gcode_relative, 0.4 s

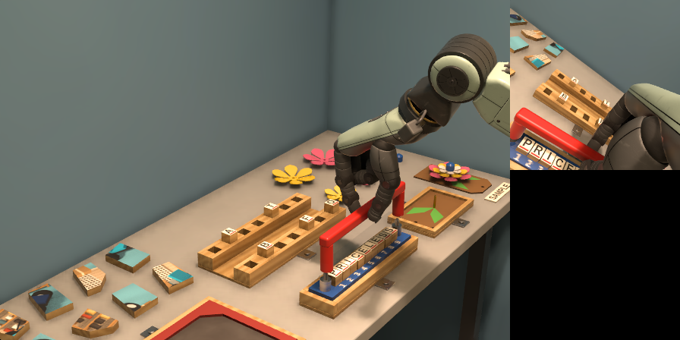R 487 172 115, 0 -2 -100, 99 16 0, 3, tips 19 39 148, 21 70 150, 8 54 76, -13 51 68. Camera -258 982 670, 71 -57 -41, -63 -77 0

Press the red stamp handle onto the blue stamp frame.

G91 G1 X1.0 Y-0.4 Z-2.6 A1.0 B0.2 C-0.2 S0.0
